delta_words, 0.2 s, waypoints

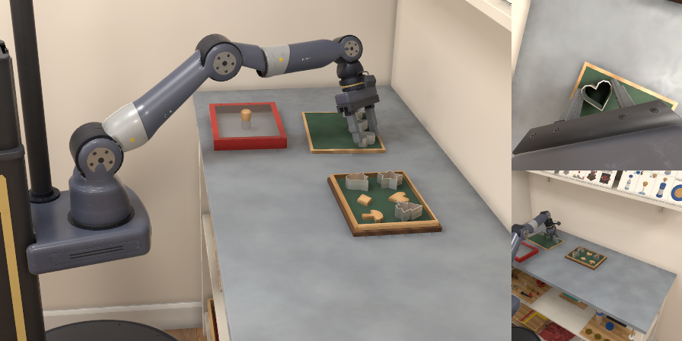R 287 823 1988, 25 93 -29, -74 0 -67, 54. Base. Camera 856, 0 42 91, 100 -1 0

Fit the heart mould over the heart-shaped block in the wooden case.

R up 11 near 1 tipaway 0 close 6 B500500500
